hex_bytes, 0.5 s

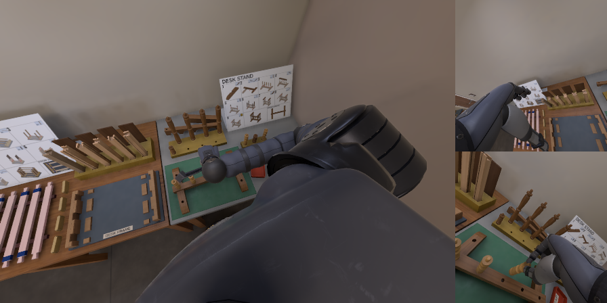R -89 635 292, -3 100 8, -30 -9 95, 0, tips 15 36 124, 16 55 126, 7 45 63, -10 43 56, -22 41 51. L -499 185 181, 0 100 0, 65 0 -76, 96, tips 15 12 123, 21 -106 124, 4 -106 125, -13 -107 122, -28 -104 102. Base. Head -41 62. Camera 801, 0 88 48, 100 0 0

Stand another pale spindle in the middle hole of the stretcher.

86372782E800800800FFF800800800800800800800800800800800800800800800800800800800800800000800800800800800800800800800800800800800800800800800800800800
